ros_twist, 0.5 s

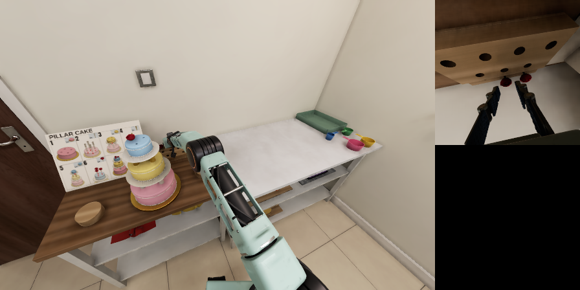R 800 461 73, 70 42 -58, -51 86 0, 42. Base. Camera 7 135 649, 80 0 -60, 0 -100 0

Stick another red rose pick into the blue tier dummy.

twist: {linear: {x: 0.022, y: 0.013, z: -0.019}, angular: {x: 0.00, y: -0.01, z: 0.00}}
gripper: {position: 0.042}
cmd_vel: {linear: {x: 0.000, y: 0.000}, angular: {z: 0.000}}
